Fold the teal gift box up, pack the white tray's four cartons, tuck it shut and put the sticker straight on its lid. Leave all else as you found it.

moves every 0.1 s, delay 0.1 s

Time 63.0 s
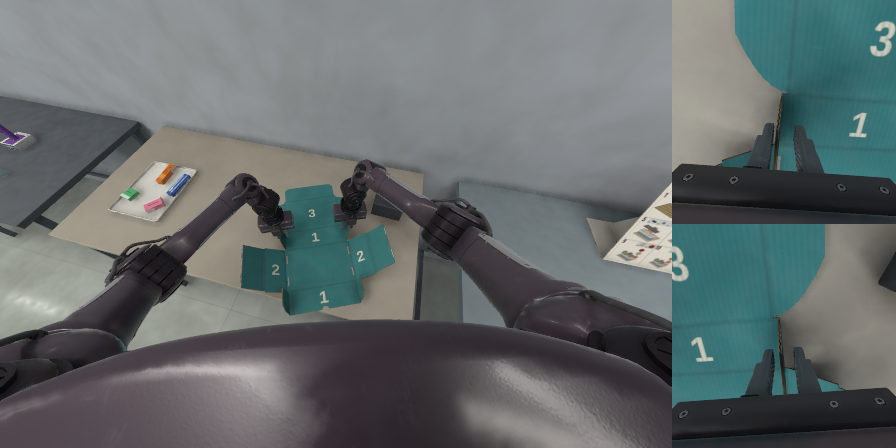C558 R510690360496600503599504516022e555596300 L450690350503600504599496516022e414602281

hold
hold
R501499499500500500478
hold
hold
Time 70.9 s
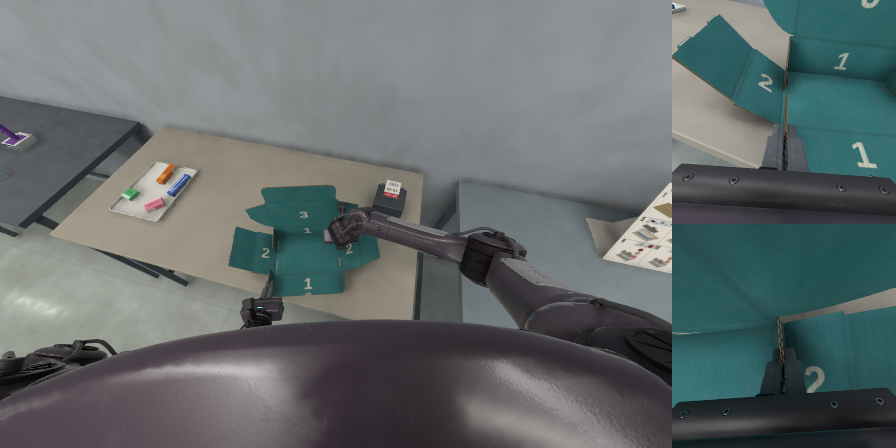C558 R503691348499592539600500503002e574604290 L445689305496547588600498505002e393608242

L501499501498500500500
L500497503491500501500
L500495506485500501500
L500495508481501500500
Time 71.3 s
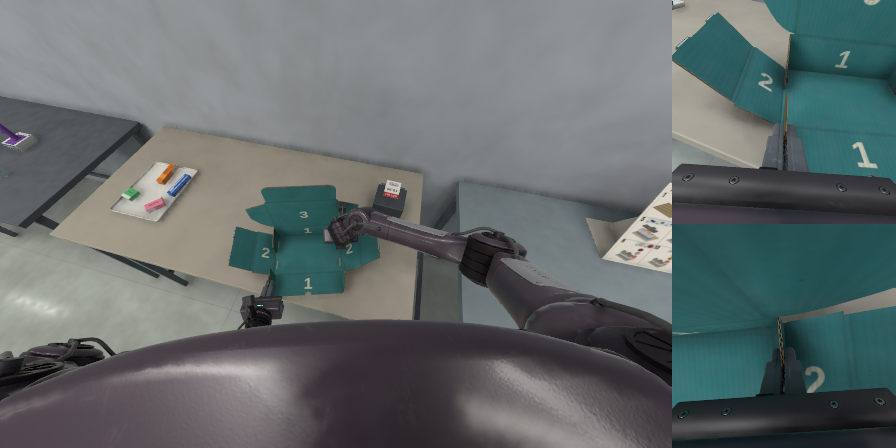C558 R503691349499592539600500503002e574604291 L445688306496552585600499505002e390606244

L500495510478501499500
L500495510479500499500e480470511
L500497508482500499500
L501498507485500499500
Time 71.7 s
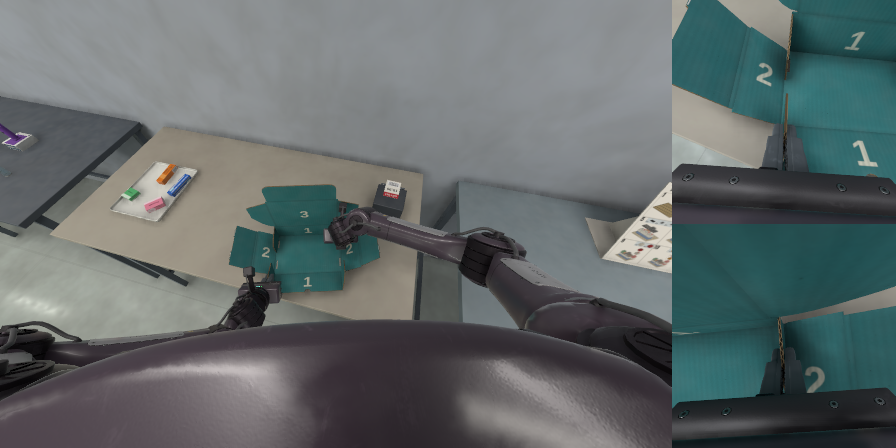C558 R503692349499592539600500502002e574604291 L444686311497575566600500505002e381593248

L501498507486500499500
L501498507485500499500
L501499508485499499500
L501500508484499499500e512512518
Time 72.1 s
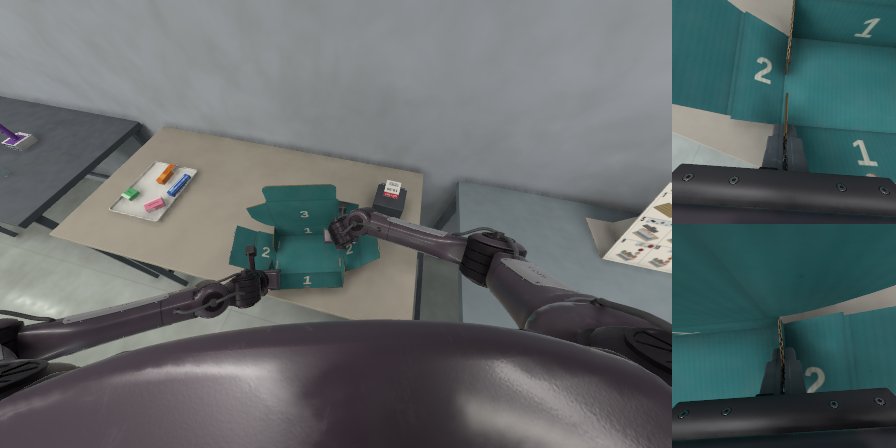C558 R503692348499592540600500502002e574604290 L444685314498588548600500504002e379589249

L500501509482499499500e516512527
L500501509482499499500e519509533
L500502509480499499500e523508538
L500505512474499499500e534510547
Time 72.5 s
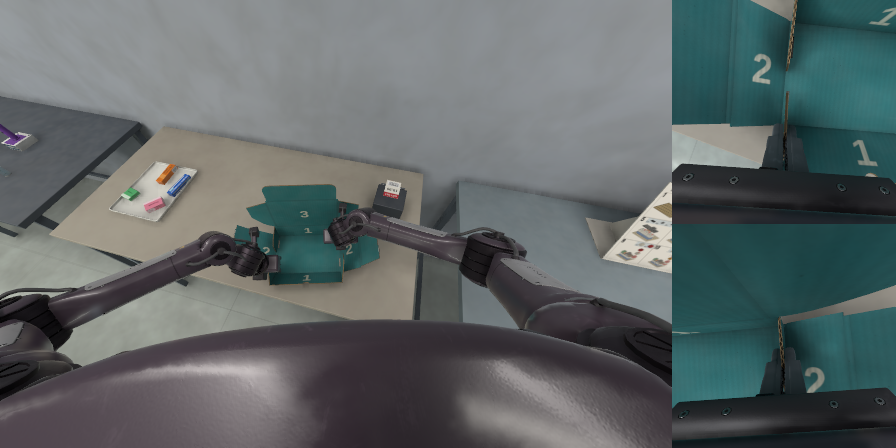C558 R503692348499592540600500502002e573604290 L444685318499597524600500504002e384593259

L501505511473499499522e539506550
L502504506484499500500e526501531
hold
hold
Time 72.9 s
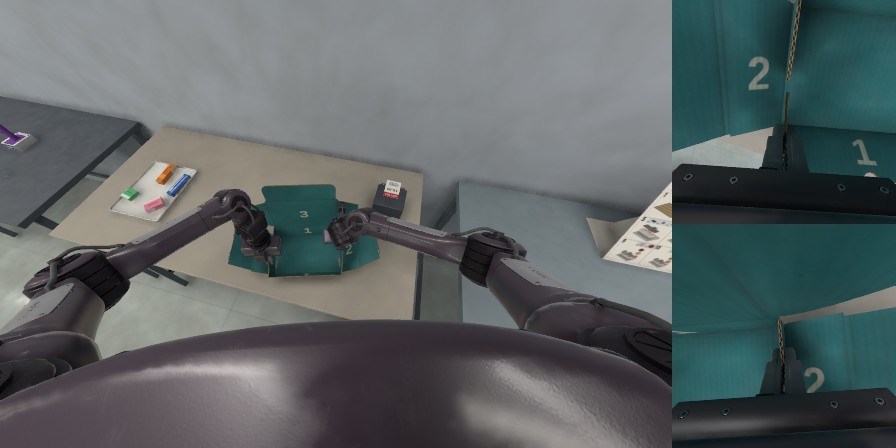C558 R502692348499592540600500503002e573604289 L443685322500600492600500504002e396594275

L501501497
hold
L501501500504500500504
L501506503516500501500
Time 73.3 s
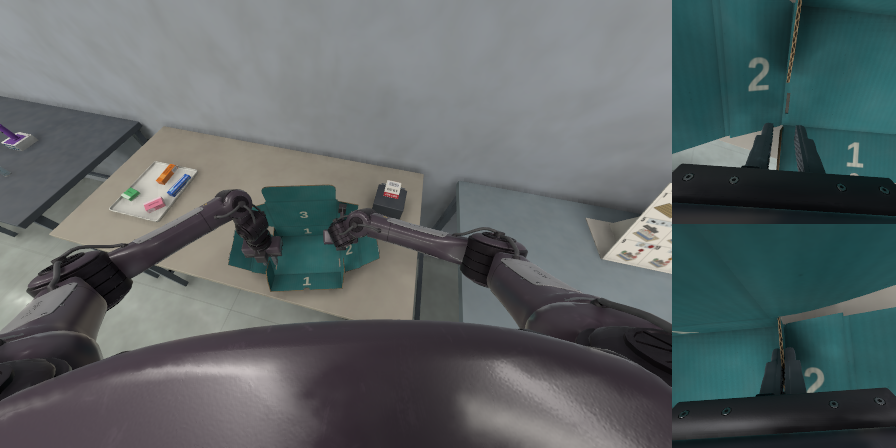C558 R503692348499592540600500503002e574604290 L443686322500600492600500505024e397595275

L501509504527500501500e475506459
L500507502529500501500e475507452
L499503501525500501500e480500461
L500500502522500501500
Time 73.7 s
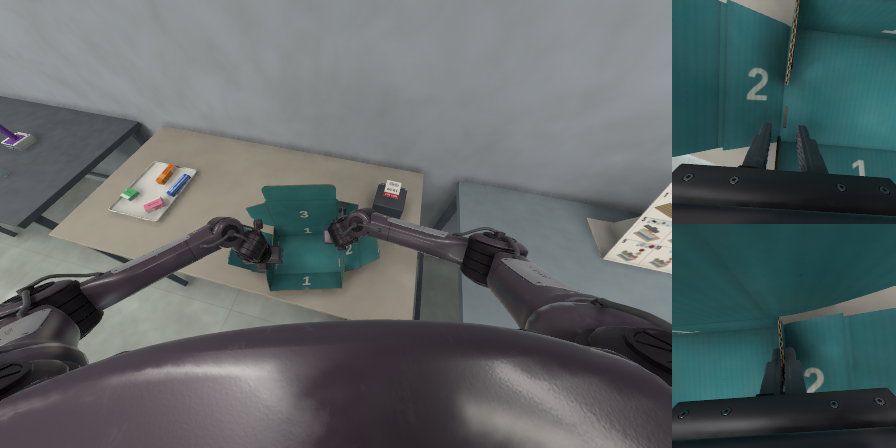C558 R503691348499592540600500503002e574604290 L443689323499597523600500505028e388596261

L500501502521500501500
L500501501520500501500
L501500499520500501500
L500498497521500501500
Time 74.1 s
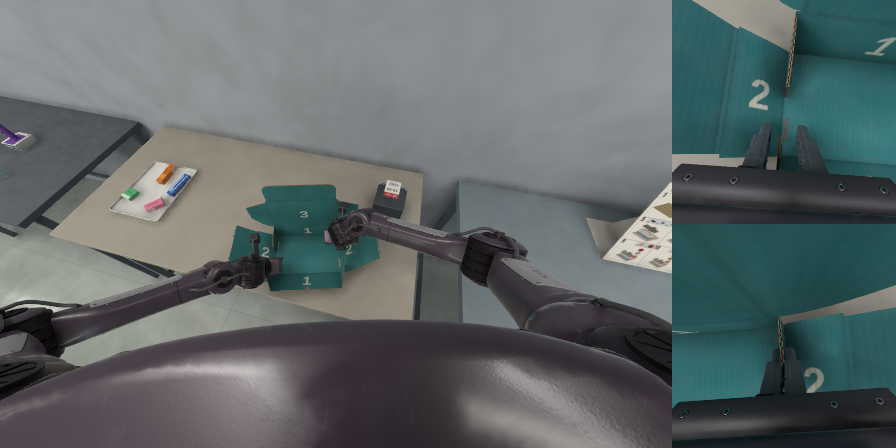C558 R503692348499592540600500503002e574604290 L443690325497586551600500505028e383594252

R501499499 L500497496521500501500
L499497496521500501500e513519493
L499496504517500501500e512518494
L499494516509500501500
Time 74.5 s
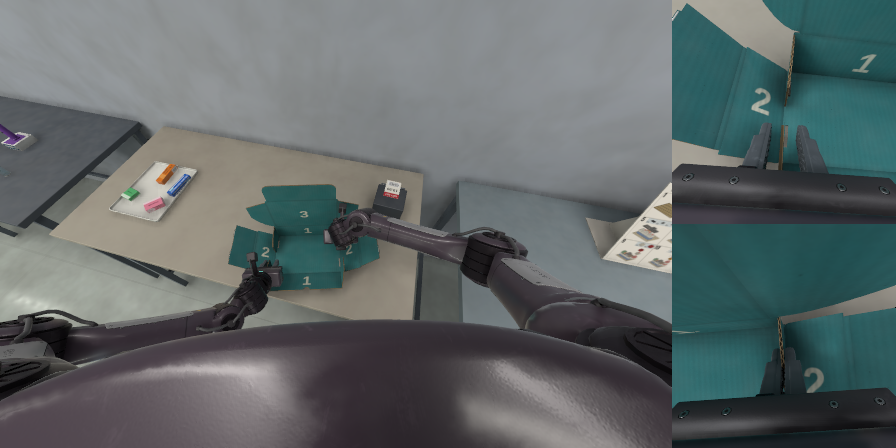C558 R503692348499592540600500503002e574604290 L443689324497567574600499505028e385598250

L500493527
L500495530
L500500529498500500500
L499506529496500500500
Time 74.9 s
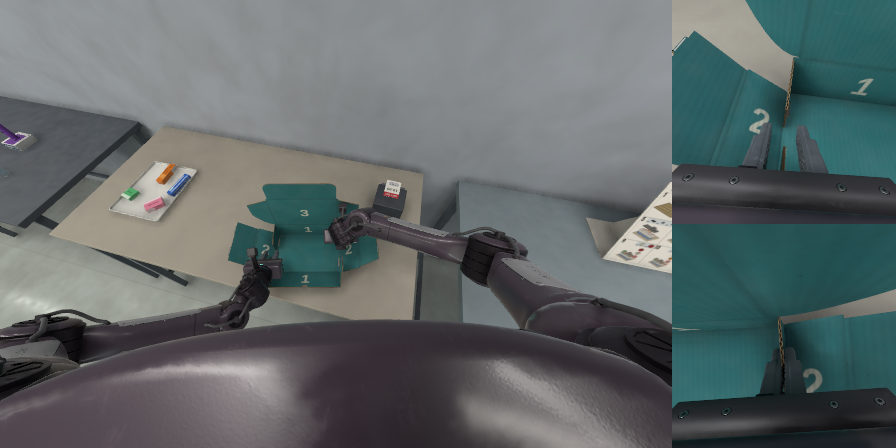C558 R503691349499592540600500503002e574604290 L442687334496561580600500505028e387600252

L498513526495500500500
L497518523495500500486
L498521517495501500500
L500523512496501501472
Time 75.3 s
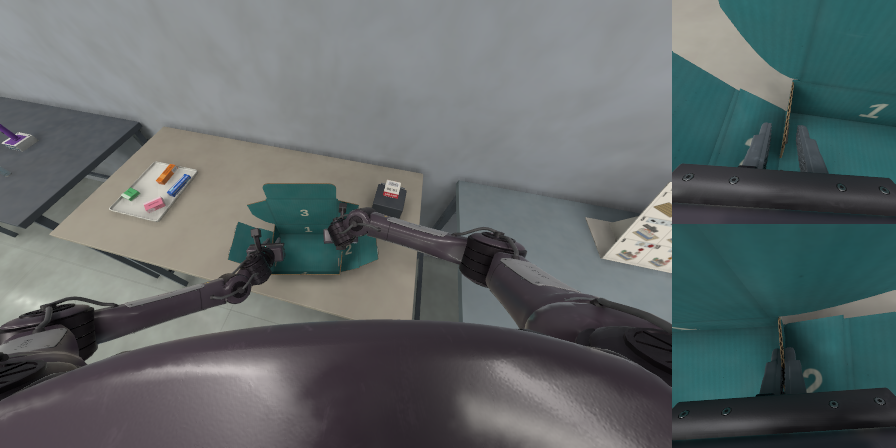C558 R503692349499592540600500502002e573604291 L441689347496566575600499506028e389601257

L501519504498501501500e511506509
hold
hold
hold
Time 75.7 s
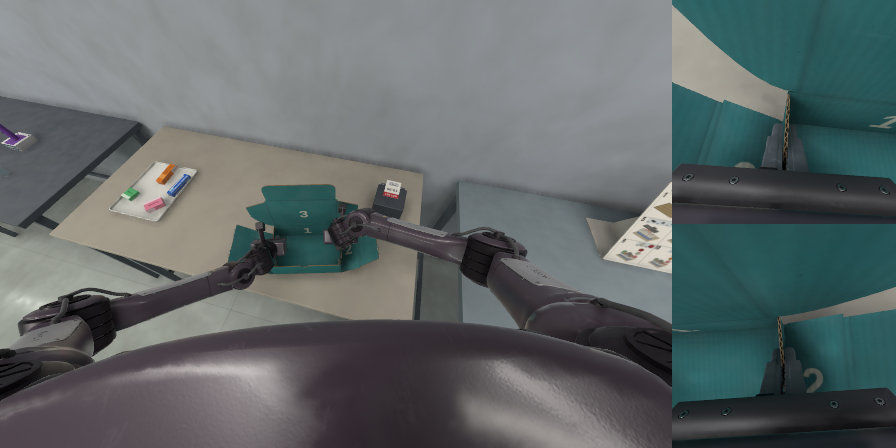C558 R502692348499592540600500504002e574604290 L442694351497570572600500505002e393603260

hold
R501499500501500500518
hold
hold
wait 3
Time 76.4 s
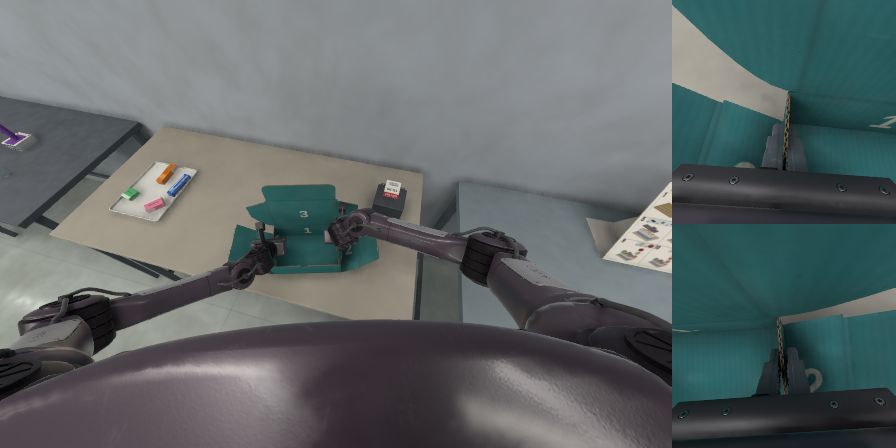C558 R503692348499592540600500503015e574604290 L442694351497570572600500505002e393602260

R501495497499500502500
R508477489495500508500e524495495
R518460482491500514490e542490489
R530456485491500517500
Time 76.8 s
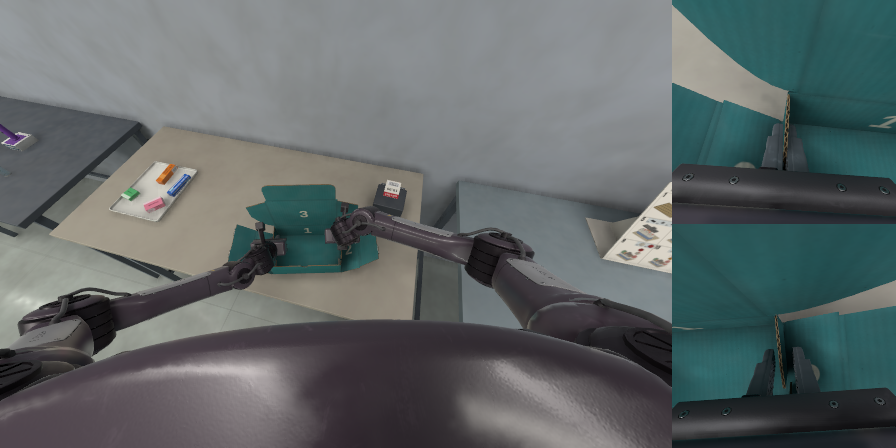C558 R504688346494592538600505503020e579603289 L442694351497570572600500505002e393602260

R542461492493500516500
R547467495494498516500 L498507497501499501500
R550473499495498516500
R551484501496499517500
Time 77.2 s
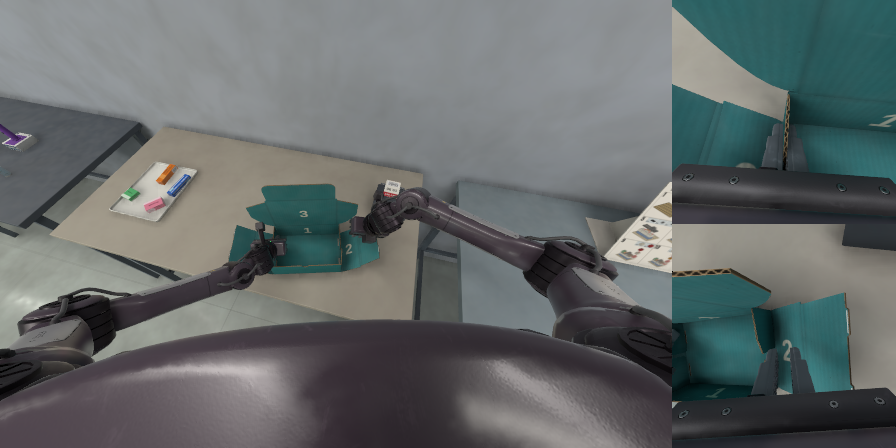C558 R519671342471592527595530503010e601596280 L442694351497570572600500505002e392602260

R550497502497499518500
R542518502498500517500
R530535501499500516500e504503488
R514548500500500514500e491516498
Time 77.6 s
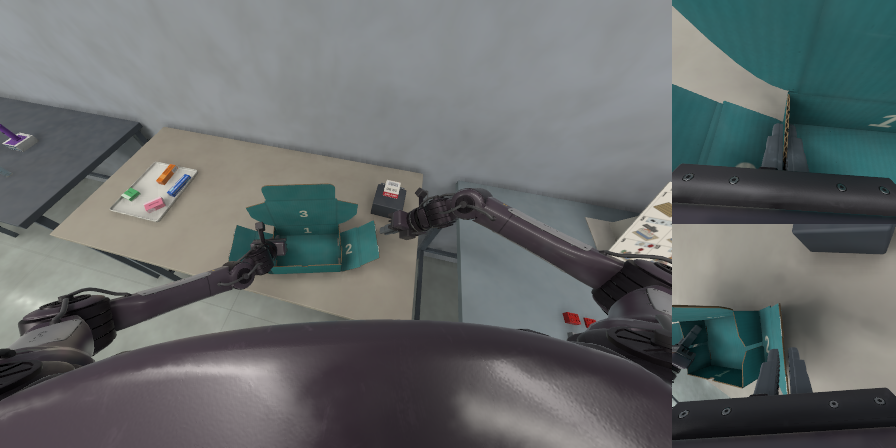C558 R540670343448582523585553502010e614588268 L442694351497570572600500505002e392603260

R498550500500500512500e480525505
R481537498500500511500
R472521498500500510500
R475510498500500507500
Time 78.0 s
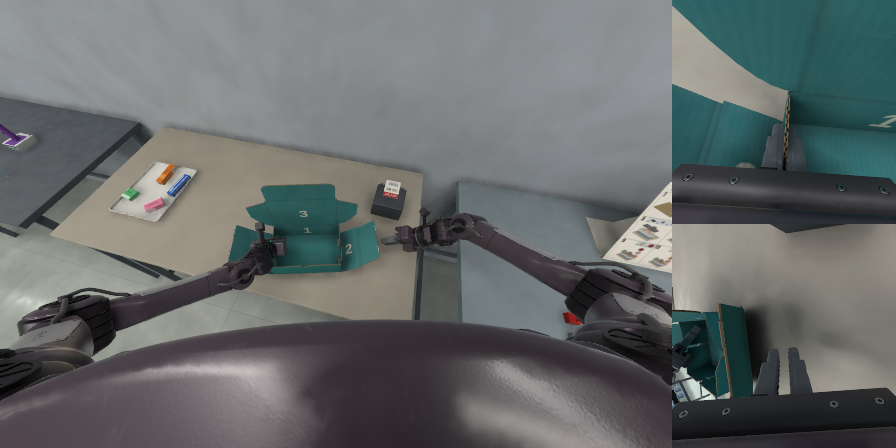C558 R541689343432570522572569502010e608597268 L442694351497570572600500505002e392602260

R483505498500500504500
R492502499500501502500
hold
hold
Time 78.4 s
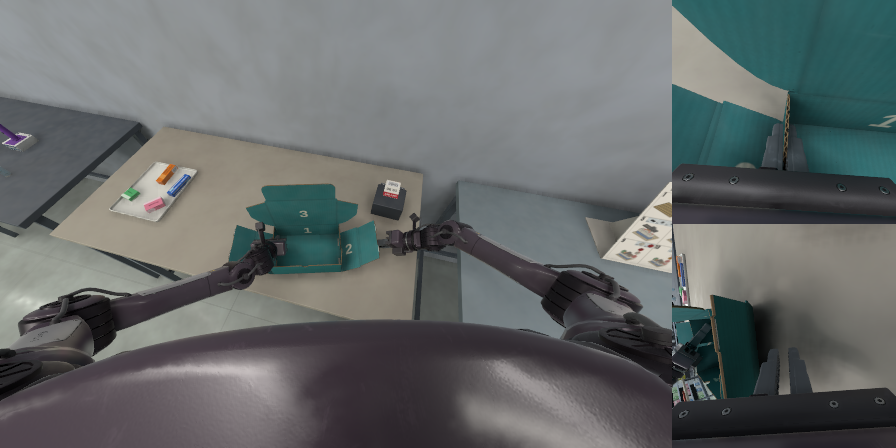C558 R534693342427565522567575502010e603601269 L442694351497570572600500505002e392603260

hold
hold
R498500500
R497500501
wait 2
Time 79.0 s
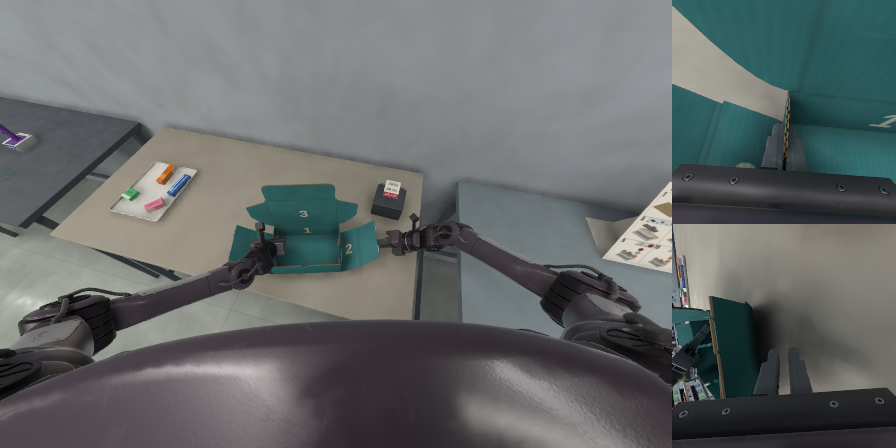C558 R534693343427565523567575501010e603601270 L442694351497570572600500505002e392603260

hold
R488489500500500505525
R478479500500500511540
R477479500500500514540
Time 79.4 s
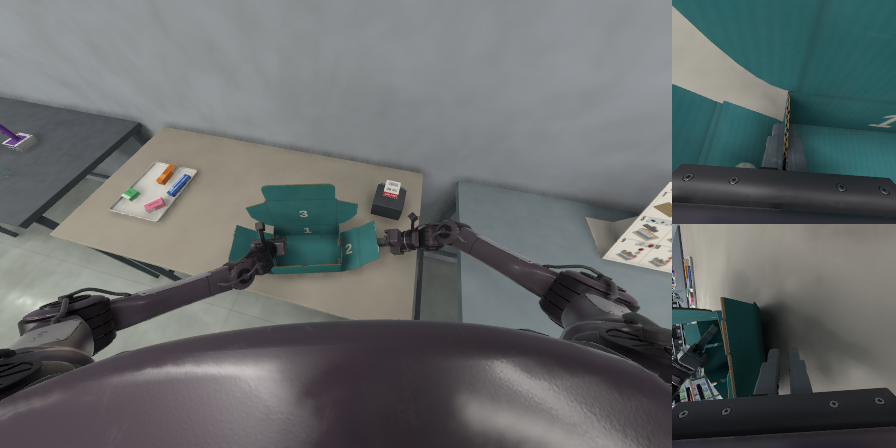C558 R530690343424561523562578501010e603602269 L442694351497570572600500505002e392603260

R480483500500500514540
R478486499500500513540
R473488499500500511537
R468489498500500507500
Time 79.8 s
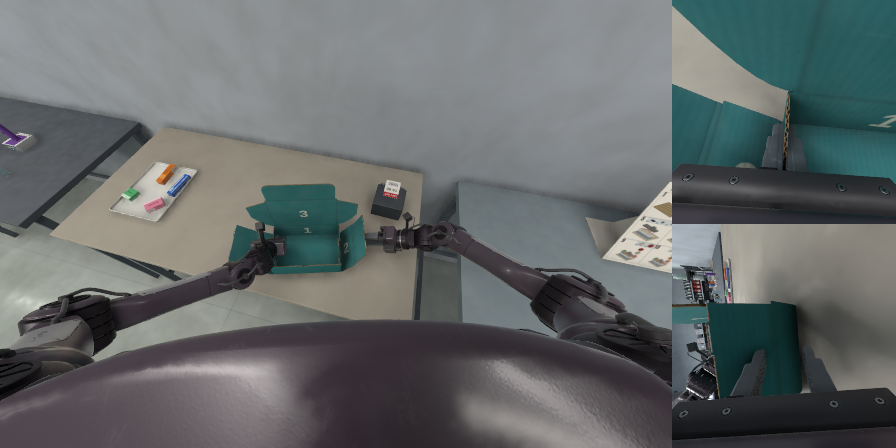C558 R521683343413544522546589501049e600604269 L442694351497570572600500505002e392603260

R464491498
R458496498500500496500
R456499499500500489500e487504510
R468501499500499485500
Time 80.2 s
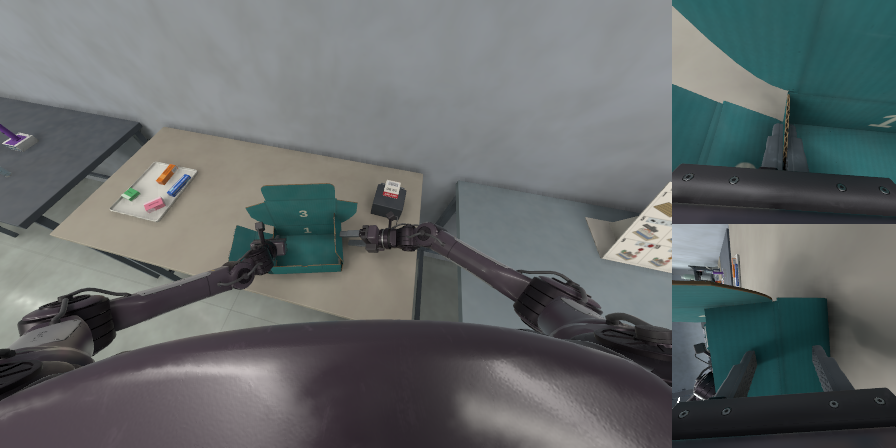C558 R504680343413545522546589501064e595608269 L442694351497570572600499505002e392603260

R484502499501500483500
R493504498501501481500
R494504498502501481500
R494505499502501481500
